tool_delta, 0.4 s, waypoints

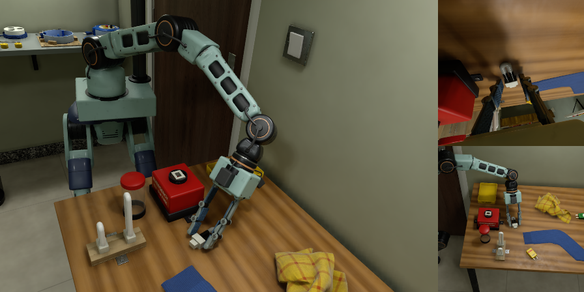R 25 569 516, -40 82 -41, 71 0 -70, 44. Camera 597, 6 53 85, 99 -11 0

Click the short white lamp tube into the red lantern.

R465495450500505489500
